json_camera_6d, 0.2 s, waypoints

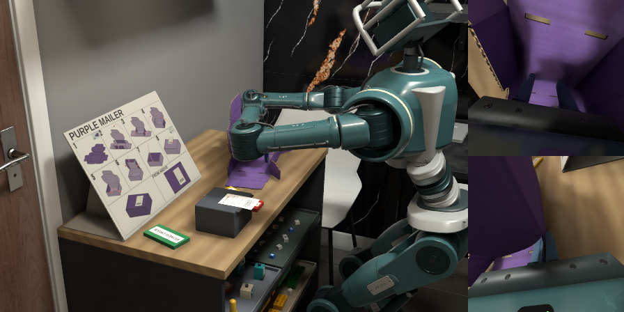R 31 -28 1913, -16 84 -52, -97 -4 24, 3. L 81 5 1842, 11 69 72, -97 -9 23, 43. Base. Camera 1489, -1 -93 -37
{"right": {"position": [0.031, -0.028, 1.913], "rotation": [-0.179, -0.541, -0.822, -0.971, -0.037, 0.235], "gripper": 0.003}, "left": {"position": [0.081, 0.005, 1.842], "rotation": [-0.223, 0.719, -0.658, -0.969, -0.087, 0.233], "gripper": 0.043}, "base": [0.000, 0.000, 0.000]}

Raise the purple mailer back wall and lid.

{"right": {"position": [0.030, -0.029, 1.913], "rotation": [-0.177, -0.542, -0.822, -0.971, -0.043, 0.237], "gripper": 0.000}, "left": {"position": [0.081, 0.007, 1.843], "rotation": [-0.223, 0.718, -0.659, -0.968, -0.087, 0.234], "gripper": 0.043}, "base": [0.000, 0.000, 0.000]}
